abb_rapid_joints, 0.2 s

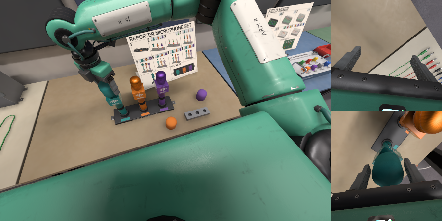R joints 109 4 -97 96 -72 83 133, 477 112 225, 0 -1 -100, -69 -72 1, 72. L joints 100 80 -76 113 -78 111 -107, 449 460 296, -1 0 -100, -60 80 1, 110. Torso joints 592. Base. Camera 119 -17 566, 48 -15 -86, -30 -95 0
T_ROB_R: MoveAbsJ [108.7,3.6,-97.3,95.6,-72.3,83.0,133.3], vmax, fine, tool0;
T_ROB_R: g_MoveTo 72.1;
T_ROB_L: MoveAbsJ [99.9,80.2,-76.1,113.4,-78.4,111.4,-107.2], vmax, fine, tool0;
T_ROB_L: g_MoveTo 110.0;
Set_torso [591.6];
Set_base [0.0,0.0,0.0];

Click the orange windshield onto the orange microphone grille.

T_ROB_R: MoveAbsJ [108.6,3.8,-97.3,95.8,-72.2,83.0,133.5], vmax, fine, tool0;
T_ROB_L: MoveAbsJ [99.9,80.3,-76.1,113.6,-78.4,111.4,-107.2], vmax, fine, tool0;
Set_base [0.1,-0.1,0.0];
